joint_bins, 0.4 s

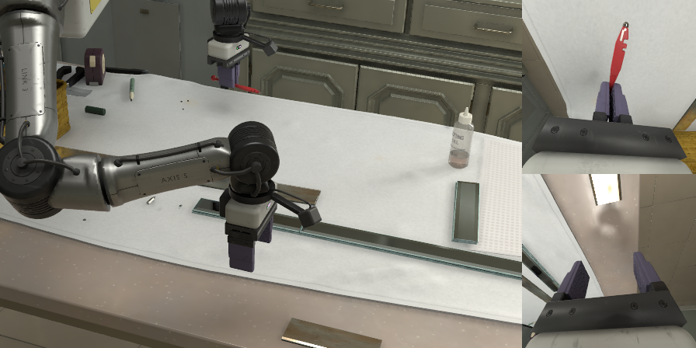R joints 9 54 -5 100 56 -101 26, 427 -495 138, 0 0 -100, -25 -97 0, 71. L joints 35 50 -69 132 49 -94 47, 312 194 101, 1 0 -100, -45 -89 0, 5. Torso joints 384. Camera 517 -1604 950, -6 85 -52, 100 8 2

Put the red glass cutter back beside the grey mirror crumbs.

128 128 128 128 128 128 128 193 112 162 119 144 116 153 68 11 129
